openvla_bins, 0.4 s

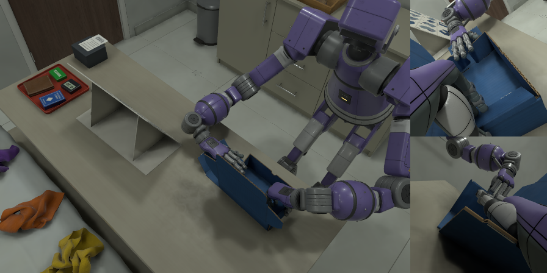R 84 124 1365, 33 86 38, 59 13 -80, 30, tips 56 104 74, 28 143 97, 4 154 101, -17 146 96. L 237 225 1205, -8 61 79, 70 59 -39, 36, tips 15 -4 125, 21 -53 126, 3 -57 126, -12 -52 122. Base. Camera 1121, 3 -64 -77

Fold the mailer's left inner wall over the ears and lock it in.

131 126 129 135 134 125 71 128 128 128 127 128 127 128 128 128 127 128 128 128 118 118 163 101 152 52 129 126 128 128 128 128 128 128 128 128 128 128 128 128 128
